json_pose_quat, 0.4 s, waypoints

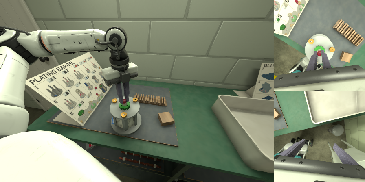R 383 -348 290, 0 0 -100, 0 -100 0, 128. L 381 270 186, 0 0 -100, 91 -42 0, 18. Head 32 38. Camera 143 46 490, 67 42 -62, 53 -85 0
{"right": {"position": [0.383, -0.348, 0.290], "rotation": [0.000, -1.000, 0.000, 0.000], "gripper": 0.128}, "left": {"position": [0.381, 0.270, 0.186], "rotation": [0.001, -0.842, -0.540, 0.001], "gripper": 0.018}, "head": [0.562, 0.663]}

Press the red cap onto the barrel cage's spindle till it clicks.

{"right": {"position": [0.383, -0.348, 0.289], "rotation": [0.000, -1.000, 0.009, 0.000]}, "left": {"position": [0.381, 0.269, 0.187], "rotation": [0.002, -0.843, -0.537, -0.004], "gripper": 0.028}}
